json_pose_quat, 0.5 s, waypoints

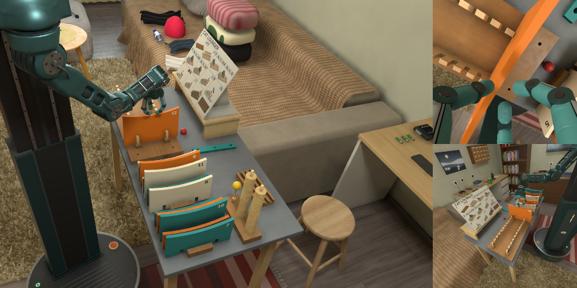R -163 470 980, -3 1 -100, 97 -26 -3, 26, tips 0 -24 152, 18 10 152, -16 9 150. Base. Camera 1008 -231 2014, -54 52 -66, 61 78 11
{"arm": {"position": [-0.163, 0.470, 0.980], "rotation": [0.012, -0.794, -0.608, 0.008], "gripper": 0.026, "thumb": [0.000, -0.024, 0.152], "index": [0.018, 0.010, 0.152], "middle": [-0.016, 0.009, 0.150]}, "base": [0.000, 0.000, 0.000]}

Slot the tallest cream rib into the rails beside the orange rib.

{"arm": {"position": [-0.017, 0.435, 1.008], "rotation": [0.006, -0.794, -0.608, 0.008], "gripper": 0.033, "thumb": [0.000, -0.025, 0.152], "index": [0.022, 0.013, 0.152], "middle": [-0.021, 0.012, 0.153]}}
